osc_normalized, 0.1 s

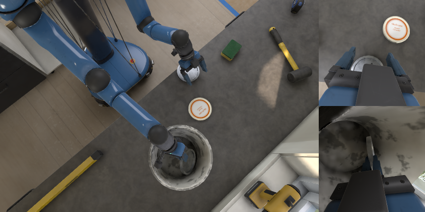R 882 -114 1011, 60 11 -79, 68 46 57, 11. L 640 205 962, 64 0 -77, 0 -100 0, 94. Camera 805 -176 2014, -16 13 -98, 66 75 -1

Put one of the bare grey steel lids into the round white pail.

[0.000, 0.000, 0.000, 0.000, 0.000, 0.000, 0.16, 0.000, 0.000, 0.000, 0.000, 0.000, 0.000, -1.00]
